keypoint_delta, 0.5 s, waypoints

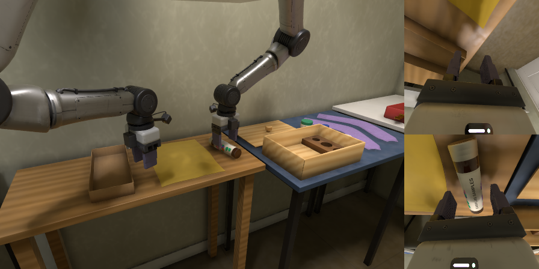R 87 395 839, 0 100 0, 80 0 61, 70. L -163 346 600, 0 100 0, 71 0 -70, 41. Base. Camera 1203, 0 41 91, 100 0 0

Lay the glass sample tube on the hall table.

R500531502525499518474499479 L500500499 B500500500
